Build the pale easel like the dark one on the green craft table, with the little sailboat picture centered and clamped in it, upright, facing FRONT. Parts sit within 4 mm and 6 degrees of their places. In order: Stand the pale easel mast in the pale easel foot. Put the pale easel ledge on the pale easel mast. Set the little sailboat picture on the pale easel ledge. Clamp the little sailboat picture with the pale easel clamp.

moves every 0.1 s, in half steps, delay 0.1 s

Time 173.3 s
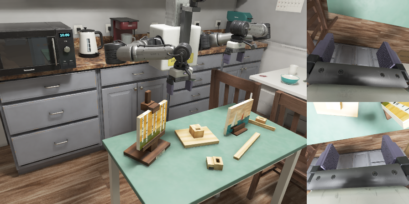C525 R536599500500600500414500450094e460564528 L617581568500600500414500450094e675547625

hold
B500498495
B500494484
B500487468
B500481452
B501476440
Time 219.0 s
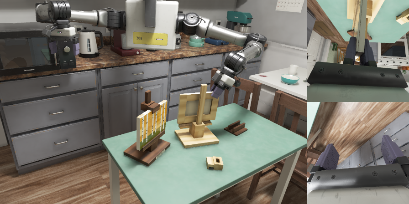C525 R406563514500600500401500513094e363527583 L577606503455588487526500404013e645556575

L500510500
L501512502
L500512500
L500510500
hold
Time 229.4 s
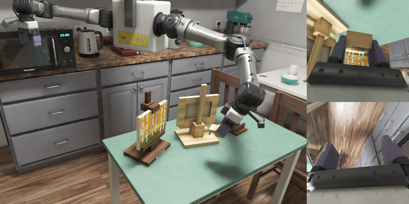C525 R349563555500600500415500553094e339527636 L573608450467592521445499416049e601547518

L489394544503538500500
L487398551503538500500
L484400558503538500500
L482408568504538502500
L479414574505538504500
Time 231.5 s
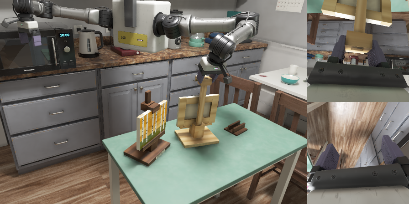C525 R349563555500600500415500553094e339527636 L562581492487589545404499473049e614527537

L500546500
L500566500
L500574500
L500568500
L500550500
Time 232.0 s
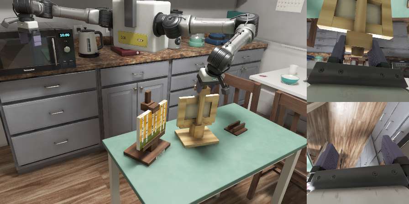C525 R349563556500600500415500553094e339527636 L562596492487588545404499473049e613529534

L500528500500498500500
L500512500
hold
hold
hold
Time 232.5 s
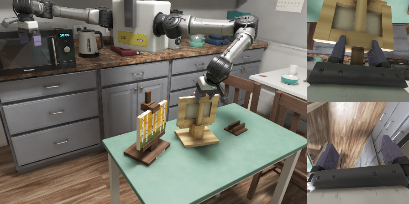C525 R349563555500600500415500553094e339527636 L562601492487588545404500473049e612530533

hold
hold
L498502501
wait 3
L500502500500500500517
hold
L498502501
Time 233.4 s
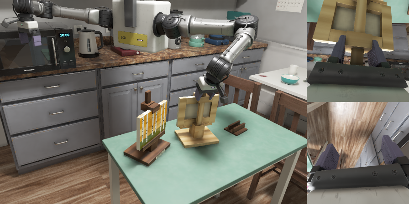C525 R349563555500600500415500553094e339527636 L562601491487588545404500473049e612531533

hold
hold
hold
hold
hold
L504484492
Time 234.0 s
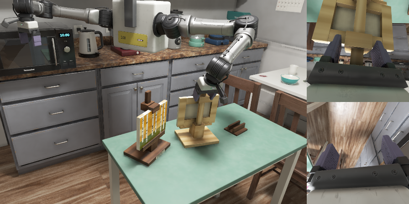C525 R349563555500600500415500553094e339527636 L562602492487588545404500473066e612531533

L506456478
L504428476
L497412492
L483408521500500500528
L467412549e514484527
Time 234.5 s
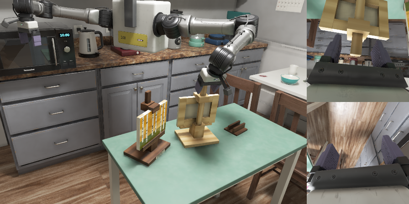C525 R349563555500600500415500553094e339527636 L561584490487589545404500473066e613528535

L457420569e515484532
L453428580
L463448567
L481474535
hold
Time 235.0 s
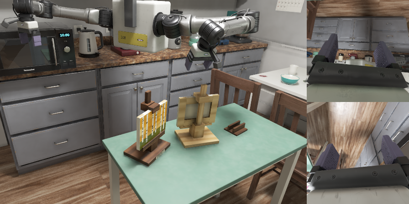C525 R349563556500600500415500553094e339527636 L552568505487589544404500473089e616524542

hold
hold
hold
hold
hold
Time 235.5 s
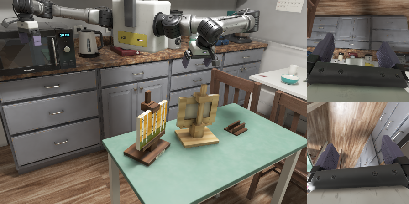C525 R349563555500600500415500553094e339527636 L552568505487588545404500473094e616524542

hold
hold
hold
hold
hold
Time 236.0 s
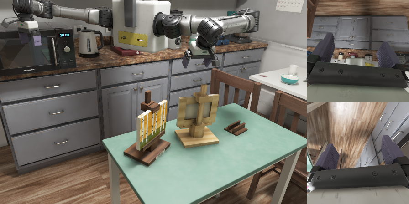C525 R349563555500600500415500553094e339527636 L552568505487588545404500473094e616524542

done
